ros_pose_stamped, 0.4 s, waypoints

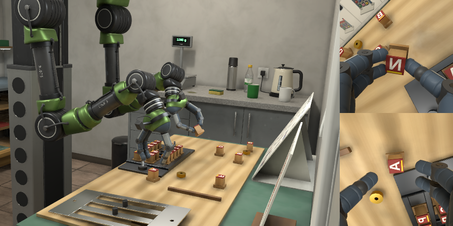R 489 -192 85, -3 0 -100, -97 23 3, 48, tips 0 -33 145, 12 32 146, -12 32 146. L 513 122 124, 72 -2 -69, -50 -70 -50, 19, tips 0 18 145, 12 -19 146, -12 -18 146. Base. Camera 937 -1173 442, -37 91 -19, 92 39 5
right_pose: {position: {x: 0.4895, y: -0.1920, z: 0.0854}, orientation: {x: 0.622, y: -0.783, z: -0.012, w: 0.013}}
right_gripper: {position: 0.0485}
right_thumb: {thumb_x: 0.0000, thumb_y: -0.0333, thumb_z: 0.1454}
right_index: {index_x: 0.0115, index_y: 0.0324, index_z: 0.1465}
right_middle: {middle_x: -0.0115, middle_y: 0.0322, middle_z: 0.1462}
left_pose: {position: {x: 0.5127, y: 0.1216, z: 0.1240}, orientation: {x: -0.847, y: 0.358, z: -0.365, w: 0.143}}
left_gripper: {position: 0.0192}
left_thumb: {thumb_x: 0.0000, thumb_y: 0.0177, thumb_z: 0.1446}
left_index: {index_x: 0.0115, index_y: -0.0187, index_z: 0.1460}
left_middle: {middle_x: -0.0115, middle_y: -0.0184, middle_z: 0.1463}
base: {forward: 0.0000, left: 0.0000, turn_left: 0.000}

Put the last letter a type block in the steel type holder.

right_pose: {position: {x: 0.4896, y: -0.1919, z: 0.0851}, orientation: {x: 0.622, y: -0.783, z: -0.011, w: 0.013}}
right_gripper: {position: 0.0486}
right_thumb: {thumb_x: 0.0000, thumb_y: -0.0328, thumb_z: 0.1451}
right_index: {index_x: 0.0115, index_y: 0.0325, index_z: 0.1464}
right_middle: {middle_x: -0.0115, middle_y: 0.0324, middle_z: 0.1461}
left_pose: {position: {x: 0.4378, y: 0.0335, z: 0.1023}, orientation: {x: -0.995, y: 0.059, z: -0.061, w: 0.049}}
left_gripper: {position: 0.0044}
left_thumb: {thumb_x: 0.0000, thumb_y: 0.0063, thumb_z: 0.1401}
left_index: {index_x: 0.0115, index_y: -0.0092, index_z: 0.1426}
left_middle: {middle_x: -0.0115, middle_y: -0.0089, middle_z: 0.1429}
base: {forward: 0.0001, left: 0.0000, turn_left: 0.000}
